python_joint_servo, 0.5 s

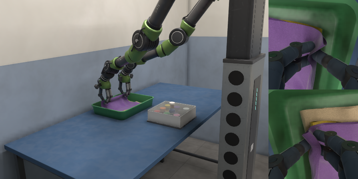R joints -13 30 39 -15 -30 -158, 662 -98 69, 0 0 -100, -100 -2 0, 0, tips 0 -9 147, 12 8 148, -12 6 148. L joints -14 31 36 -17 -29 -155, 666 92 69, 0 0 -100, 100 -2 0, 0, tips 0 6 143, 12 -6 145, -12 -6 145. Torso joints 796. Base. Camera -417 1225 555, 58 -77 -26, -80 -59 -3
right.servo_j([-0.232, 0.518, 0.681, -0.262, -0.526, -2.751])
right.gripper.move(0.000)
right.move_thumb(0.000, -0.009, 0.147)
right.move_index(0.012, 0.008, 0.148)
right.move_middle(-0.012, 0.006, 0.148)
left.servo_j([-0.245, 0.550, 0.626, -0.305, -0.509, -2.703])
left.gripper.move(0.000)
left.move_thumb(0.000, 0.006, 0.143)
left.move_index(0.012, -0.006, 0.145)
left.move_middle(-0.012, -0.006, 0.145)
torso.move(0.796)
base.move(0.000, 0.000, 0.000)

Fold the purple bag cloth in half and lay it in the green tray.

right.gripper.move(0.046)
right.move_thumb(0.000, -0.032, 0.145)
right.move_index(0.012, 0.031, 0.146)
right.move_middle(-0.012, 0.031, 0.146)
left.gripper.move(0.046)
left.move_thumb(0.000, 0.032, 0.146)
left.move_index(0.012, -0.031, 0.147)
left.move_middle(-0.012, -0.031, 0.147)
